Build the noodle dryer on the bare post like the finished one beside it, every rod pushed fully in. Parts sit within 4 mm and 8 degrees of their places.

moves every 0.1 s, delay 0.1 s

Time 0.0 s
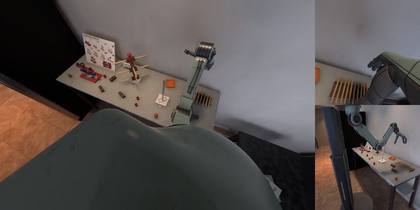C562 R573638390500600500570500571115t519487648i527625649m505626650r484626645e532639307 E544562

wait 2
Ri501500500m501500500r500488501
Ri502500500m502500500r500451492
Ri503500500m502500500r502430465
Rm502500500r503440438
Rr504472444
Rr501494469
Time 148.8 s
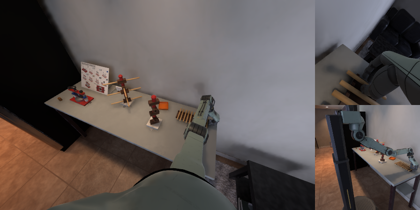C546 R612693386487599506591514460016t519538649i531573650m508573650r486548580e547621318 E523546

R500501500i500494499m500494499
Ri500494499m500494499
Ri500494500m500499500
Rt501507498i500499500m500499499
R500500500t501513497i499499499m500498499r500500497
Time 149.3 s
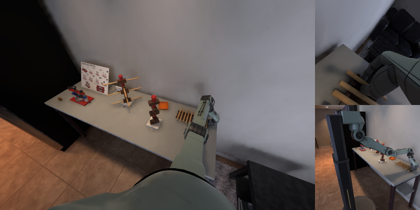C546 R612693387487599506591514460009t519537650i531565650m508565650r486548580e546621318 E523546

Rt502516495i499497497m499495497r500500496
Rt501514496i499495497m499494497
Ri499494498r500500496
R500495500
R499487500r500500497
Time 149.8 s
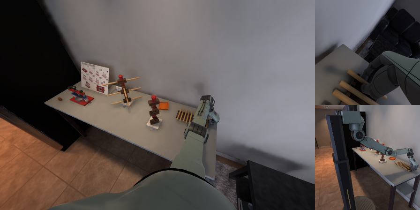C546 R612693387487599506591514460007t519540649i531566650m508566650r486549575e547621318 E523546

R495483502500496501500r500501497
R487483505500490502500
R479485508500483503500r500501497
R472488510500477504500
R466491511501473504500r500501497
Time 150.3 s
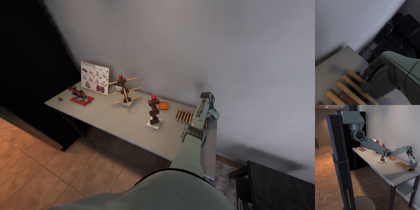C546 R606685389484599504595517474007t519540649i531566650m508566650r486550571e543627315 E523546

R463492512501471504500
R461493511501470503500
R460494510502470502500r500501499
R459495509503470501500
R457495510503470501500
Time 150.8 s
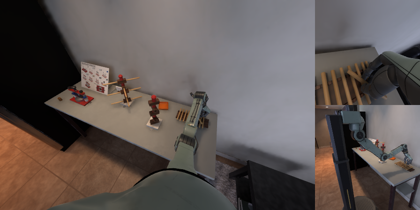C546 R585681394479598495594521528007t519540649i531566650m508566650r486551568e534638309 E523546

R456495510503470500500
R456495509504470499500
R456495507505470499500
R455496506505470499500
R456496505505470498500
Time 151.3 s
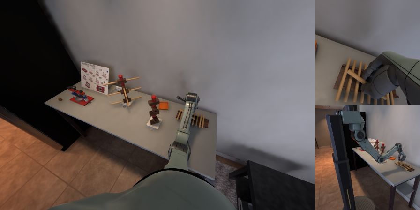C546 R559677400487599491558515580007t519540649i531566650m508566650r486551567e524647302 E523546

R456497504506470498500
R457498502507471498500
R458500500508471498500
R461504499509471498500
R464511496509471499500
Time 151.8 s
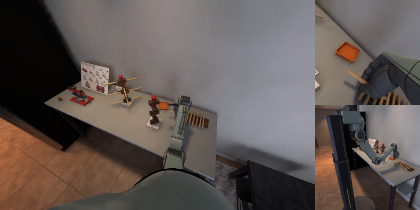C546 R538676402496600498512503599007t519540649i531566650m508566650r486551567e519652297 E523546

R470518493508474501500
R479525491508478503500
R485526491506484504500
R487521492503491503500
R491513495502497502500
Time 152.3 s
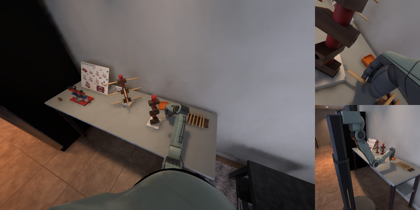C546 R522687398493599511466487593007t519540649i531566650m508566650r486551567e516659286 E523546

R496506497
R500501499500500501500
hold
hold
R497500500
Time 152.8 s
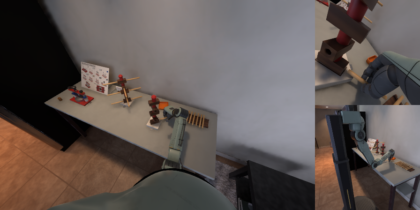C546 R520689397491599512465486592007t519540649i531566650m508566650r486551567e516659285 E523546

R494499500500499499500t500512497i498493498
R493499499
R493500498
R494500497
R495500497
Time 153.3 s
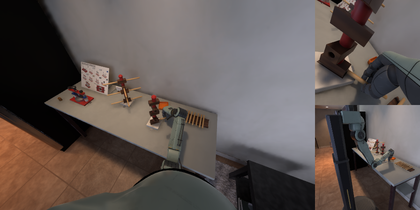C546 R517689397492599512464486592007t518540649i530566650m508566650r486551567e515660284 E523546

R497500498
hold
hold
R495499498t502515496i499493497m500493497
R490498496500499499500t502518494i498491496m500492496
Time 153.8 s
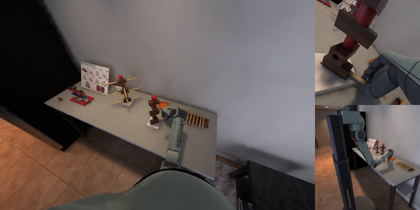C546 R515689396492599512464486592007t519540649i530566650m508566650r486551567e514660283 E523546

R488499495500499498500t502519494
R489499495
R493500497
R497500499500500502500
hold
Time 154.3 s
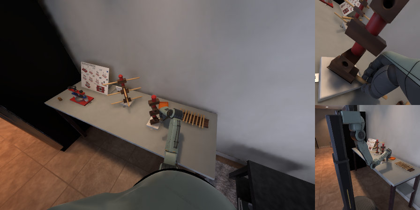C546 R511689394494599512463487592006t518540649i530566650m509566650r486551567e512661281 E523546

hold
R498500499
hold
hold
Rt502514496i499493497m499494497
R498501499499500501500t501505499i500498499m500498499
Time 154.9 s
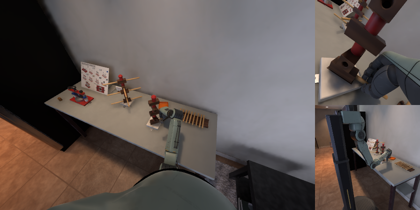C546 R510689394492599512463486592006t518540649i530566650m509566650r486551567e512661281 E523546

Rt500499500i500501500m500501500
hold
Rt501499500i500501500m500501500
hold
Rt501498500i500503500m500503500
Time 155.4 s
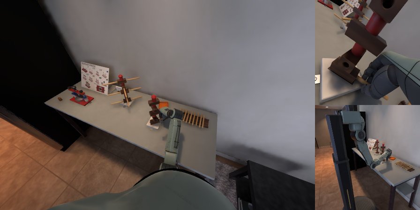C546 R510689394491599511464487592011t518538649i530568650m509568650r486551567e512661281 E523546

Rt501494500i500508500m500508500r500499503
Ri500509500m500509500r500497507
Rt501497500r500497508
Rt501501500r500498508
R501498500r500500505
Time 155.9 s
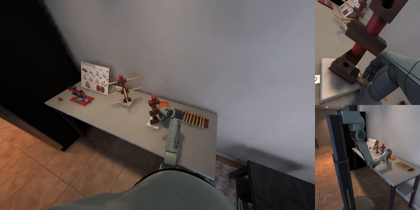C546 R510689394491599511463487592025t519533649i530576650m509577650r486549574e512661281 E523546

R505489501500499499500r500500504
R511480502499497499500t500504500i501499500m499498500
R520480506498492498500t500504499m499499500r500500501
R528485511497485496500t501509498i500497499m499496499r500500499
R534489514495480494500t500501500i500498500m500499500r500501500
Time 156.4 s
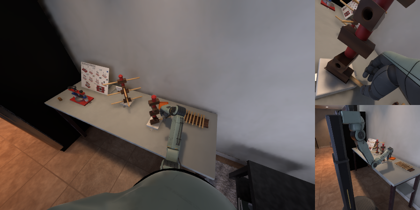C546 R515682395493599509458488590021t519537649i531577650m508576650r486548580e515658287 E523546

R538491516495478494500t500505499i499498500m500497499r500500499
R539494516496478494500t500508497i499496499m500496498r500500497
R539496514497479493500t500497500i500500501m501500500r500500501
R537499513498480492500i501501500m500502501
R534501512499481491500
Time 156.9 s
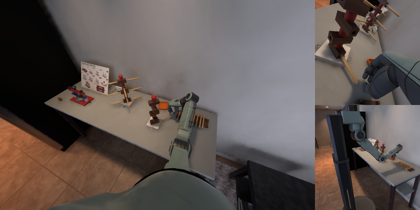C546 R538678403504600500423503563011t520543647i530574650m508573649r486548578e532637312 E523546

R528505510499483492500
R521509507499485493500
R513514504500490495500
R505516501
R501511500500499499500
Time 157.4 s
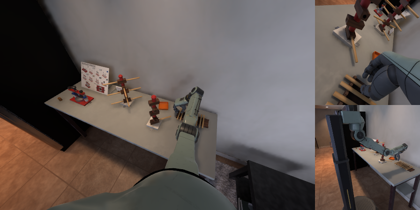C546 R550683407515599501410513541018t520537648i531575649m508575650r486549580e537625320 E523546

R500504500
hold
hold
R497510502
R495518503501499500500
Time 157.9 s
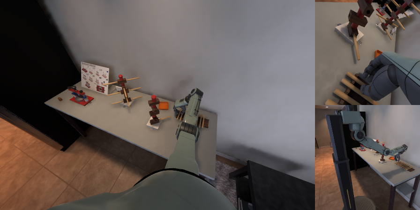C546 R550685407516599501409514540018t520537648i531575649m508575650r486549580e537624320 E523546

R495518502
R498513501t500501500m500499500
R500508500t500504500i500497500m500495500
R501502500
Rt500504500i500496500m500495500
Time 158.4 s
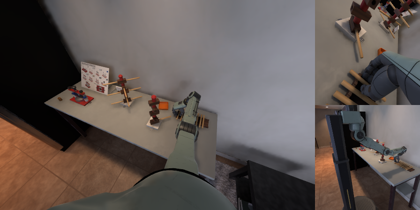C546 R549693408516599502409514539014t520539648i531574650m508572650r486549580e536623321 E523546

R501500500t500503500i500502500m500495500
Rt500498500m500498500
Rt500503499i499499500m500499499r500500499
Rt500508498i499495499m500498498r500500496
Rt501512497i499493499m500496498
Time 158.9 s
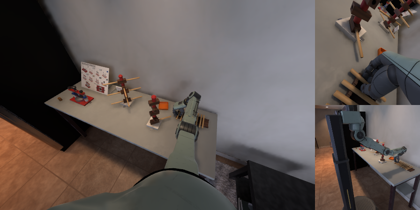C546 R549693408516599502409514539012t520540648i531574650m508569650r486549580e536623321 E523546

R500498500t501510497r500500496
R499490500i499496499m500494498r500500497
R496482501i499495498r500500497
R488473505500501499500r500500497
R478466509500502499500r500501497
